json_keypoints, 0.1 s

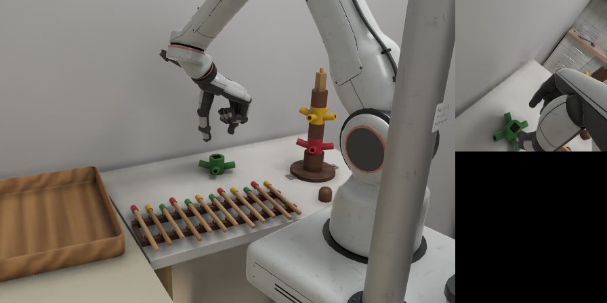R 650 -140 124, 11 -1 -99, -1 -100 1, 37, tips 22 26 177, 21 107 178, 9 61 105, -14 57 94, -30 56 84. Base. Camera -327 658 617, 70 -59 -40, -64 -77 2
{"arm": {"points": [637.2, -138.6, 243.7, 650.3, -111.5, 124.0, 649.7, -168.8, 124.7], "thumb": [21.6, 25.8, 176.5], "index": [21.2, 107.3, 178.3], "middle": [8.6, 61.4, 104.8], "ring": [-13.9, 57.4, 93.9], "little": [-30.1, 55.6, 84.2]}, "base": [0.0, 0.0, 0.000]}

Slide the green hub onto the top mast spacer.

{"arm": {"points": [644.6, -135.3, 223.8, 653.2, -106.1, 104.2, 654.7, -163.3, 104.0], "thumb": [21.5, 26.5, 176.5], "index": [21.2, 107.0, 178.3], "middle": [8.3, 61.4, 105.0], "ring": [-14.0, 57.5, 93.9], "little": [-29.8, 55.6, 84.4]}, "base": [-0.1, 0.0, 0.000]}
